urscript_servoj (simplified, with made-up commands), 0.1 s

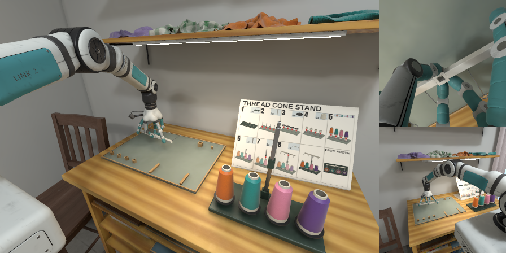R joints -17 71 49 1 60 24, 750 209 67, 0 1 -100, 99 -14 0, 16, tips 0 -16 146, 93 -30 143, 9 14 146, -9 13 145, -100 -33 140. Torso joints 743. Base. Camera 106 -348 490, 80 42 -42, 45 -89 -3
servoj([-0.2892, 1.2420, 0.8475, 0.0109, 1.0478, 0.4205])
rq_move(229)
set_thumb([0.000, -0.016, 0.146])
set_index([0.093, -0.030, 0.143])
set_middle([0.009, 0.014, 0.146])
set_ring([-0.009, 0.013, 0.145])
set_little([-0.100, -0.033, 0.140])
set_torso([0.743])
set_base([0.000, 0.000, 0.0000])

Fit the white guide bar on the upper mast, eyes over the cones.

servoj([-0.2514, 1.1324, 1.0084, 0.0101, 0.9967, 0.5484])
rq_move(253)
set_thumb([0.000, -0.002, 0.139])
set_index([0.089, -0.029, 0.145])
set_middle([0.004, 0.002, 0.140])
set_ring([-0.006, 0.005, 0.140])
set_little([-0.099, -0.032, 0.141])
set_base([0.000, 0.000, 0.0001])
